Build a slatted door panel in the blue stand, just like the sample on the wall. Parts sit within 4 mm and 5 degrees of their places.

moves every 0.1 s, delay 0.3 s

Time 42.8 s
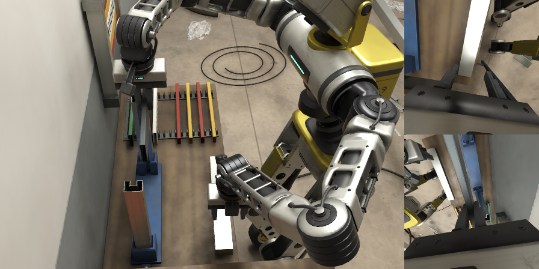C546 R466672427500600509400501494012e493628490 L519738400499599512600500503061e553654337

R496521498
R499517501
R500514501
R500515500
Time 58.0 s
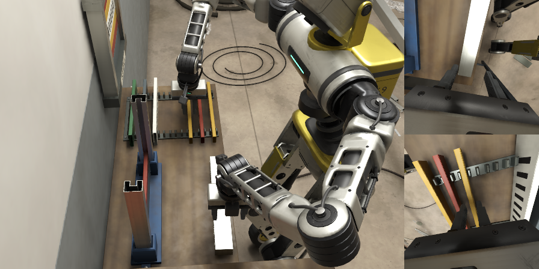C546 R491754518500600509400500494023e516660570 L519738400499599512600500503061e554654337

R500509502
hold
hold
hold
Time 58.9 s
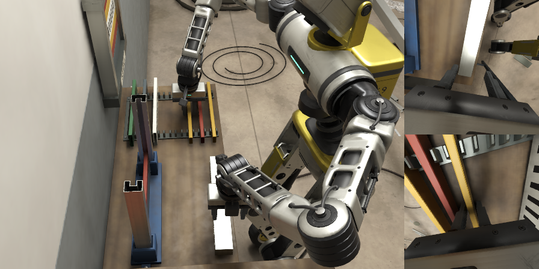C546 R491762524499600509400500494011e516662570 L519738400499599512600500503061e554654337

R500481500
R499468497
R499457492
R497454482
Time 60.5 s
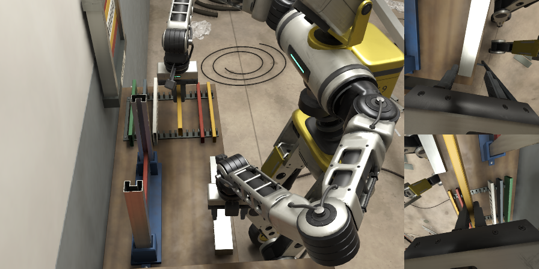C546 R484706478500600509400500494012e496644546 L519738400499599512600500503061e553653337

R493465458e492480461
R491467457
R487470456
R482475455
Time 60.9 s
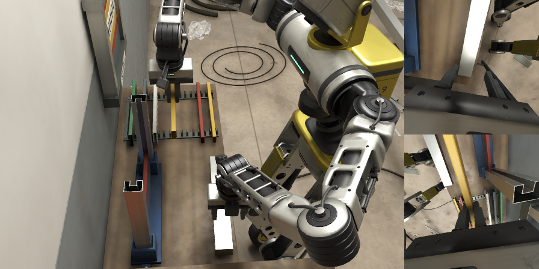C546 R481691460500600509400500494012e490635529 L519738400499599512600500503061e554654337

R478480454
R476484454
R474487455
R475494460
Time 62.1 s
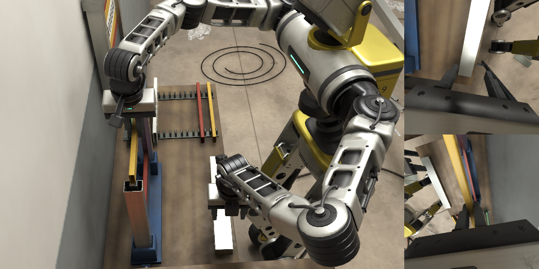C546 R463687423499600509400500494012e492636483 L519738400499599512600500503061e554654337

R500506500
hold
hold
R500509500
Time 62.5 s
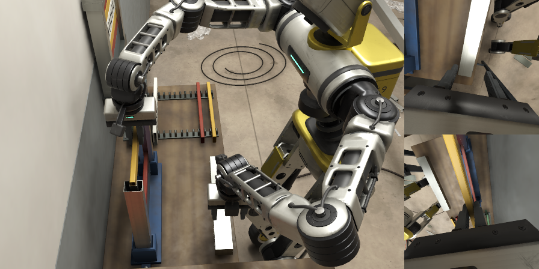C546 R463692423499600509400500494012e492639484 L519738400499599512600500503061e554654337

R500519500
R500531500
R500539500
R500546500
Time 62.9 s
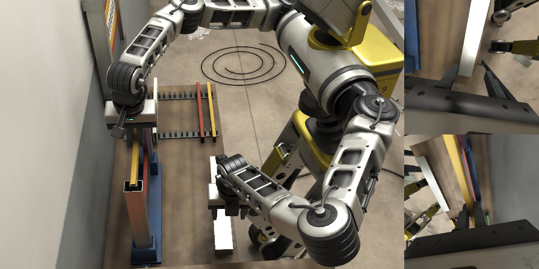C546 R463697423499600509400500494012e491641484 L519738400499599512600500503061e554654337

R500549500
R500549500
R500546500
R500539500
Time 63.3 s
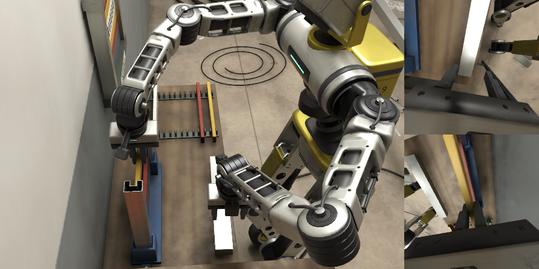C546 R463718423500600509400500494012e490651484 L519738400499599512600500503061e554654337

R500531500
R500523499
R500518500
R500512500
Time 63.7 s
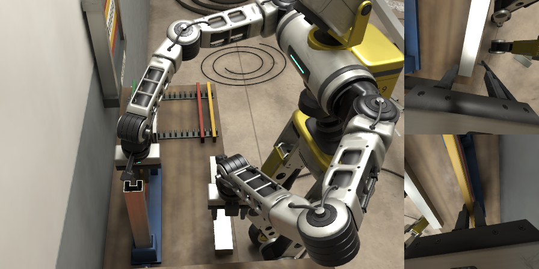C546 R463733423500600509400500494012e491660482 L519738400499599512600500503061e554654337

R500508500500500500511
R500504500
hold
R500500500
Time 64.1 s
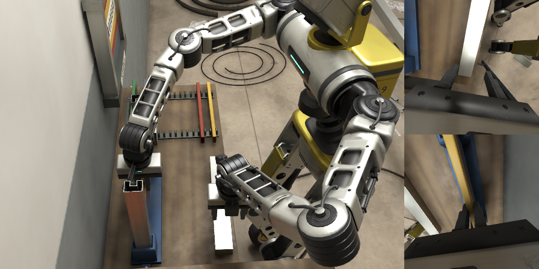C546 R463739423500600509400500494022e492664481 L519738400499599512600500503061e554654337

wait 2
R500488500
R502476501
R511471504
R524474508
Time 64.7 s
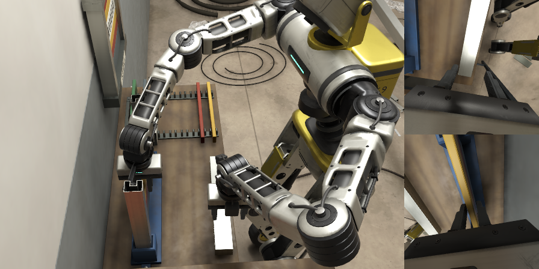C546 R463737423500600509400500494023e491663481 L519738400499599512600500503061e554654337

R537484513e491480525
R545495518e493484525 Le499500500
R544502526
R537504534
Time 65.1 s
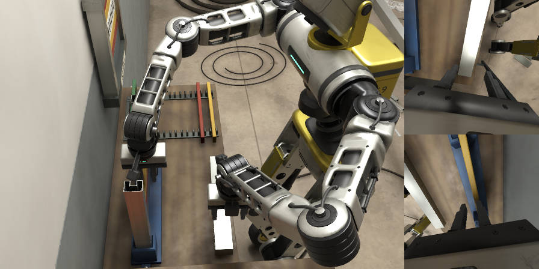C546 R470727425499600508400500494023e488654490 L519738400499599512600500503061e554653337

R523505543
R509506550
R501508553
R498508553
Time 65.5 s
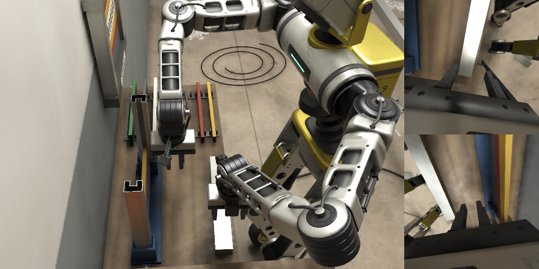C546 R487728437499600508400500494023e486651504 L519738400499599512600500503061e554654337

R496508553
R495508553
R492508552e514497545
R487508551e517498543
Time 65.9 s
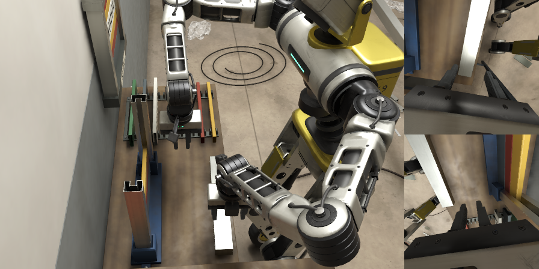C546 R488731460499600508400500494023e487651526 L519738400499599512600500503061e554654337

R478508547
R472509544
R466509539
R464510537
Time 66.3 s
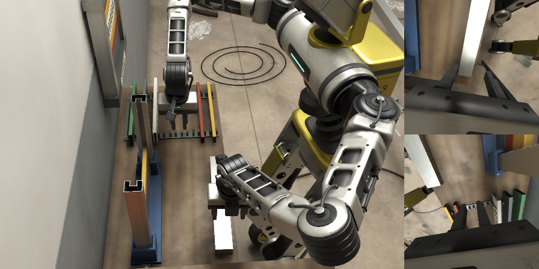C546 R483734483500600508400500494023e494651545 L520738400499599512600500503061e554654337

R466512539
R472515541
R483518541e509506514
R493520538e511504514
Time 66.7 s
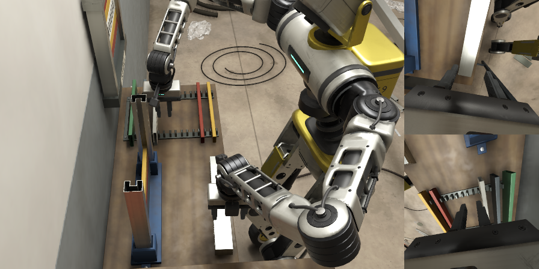C546 R467739502500600509400500494023e499653553 L519738400499599512600500503061e554654337

R497521530
R498521522
R499518513
R500515506
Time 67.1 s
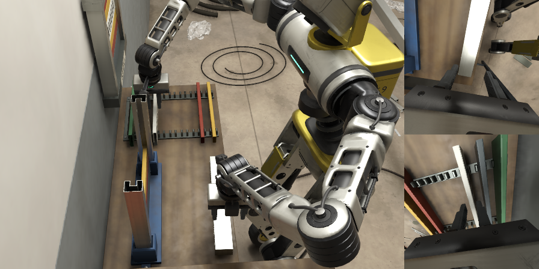C546 R462748518500600509400500494023e504656559 L520738400499599512600500503061e554654337

R500508502
hold
hold
R500500499
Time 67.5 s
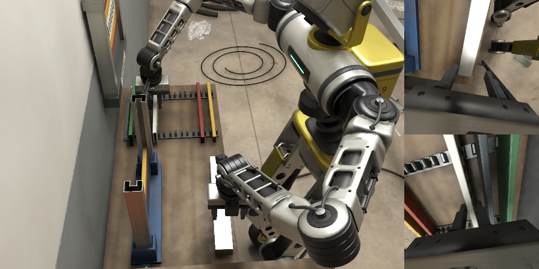C546 R462754522500600509400500494023e504658559 L519738400499599512600500503061e554654337

hold
R500500500500500500477
hold
R500500500
hold
R500493500
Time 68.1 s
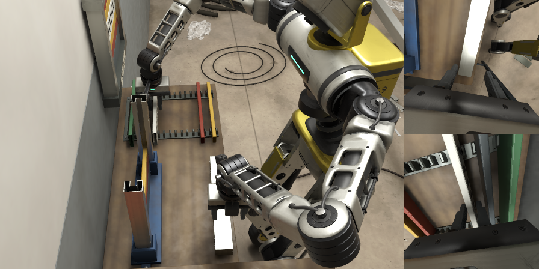C546 R462754522500600509400500494011e504658559 L519738400499599512600500503061e554654337

R500482500
R502468496
R508458490
R515455482
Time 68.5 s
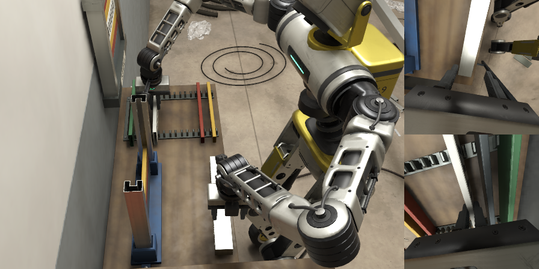C546 R462751522500600509400500494012e505657560 L519738400500599512600500503061e554654337

R521458474e503484502
R524461470
R523461467
R519461465
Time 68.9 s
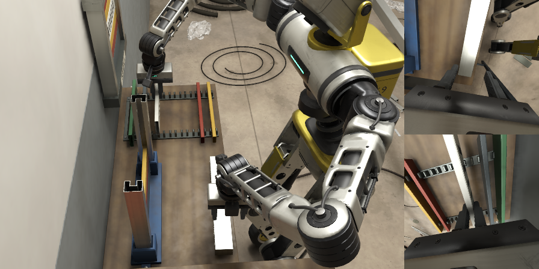C546 R468733515499600509400500494012e508651563 L519738400499599512600500503061e554654337

R515462463
R511463461
R506463459e482479471
R504463457e483476469
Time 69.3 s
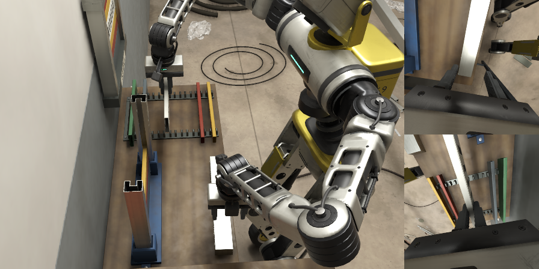C546 R477714498499600509400500494012e505645559 L519738400500599512600500503061e554654337

R503464457
R503465457
R503464458
R503464457
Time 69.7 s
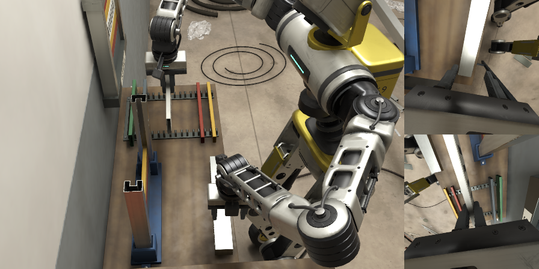C546 R478699479500600509400500494012e497636545 L519738400499599512600500503061e554654337

R502465457
R499467456
R494470455e498484455
R488474453e500487452
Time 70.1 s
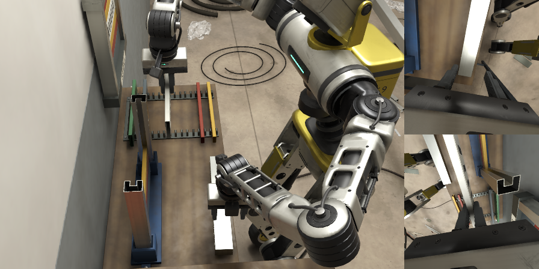C546 R479685463500600509400500494012e493628529 L519738400499599512600500503061e554654337

R482479453e501493449
R477483453e503499447
R474487454e507503445
R475493460
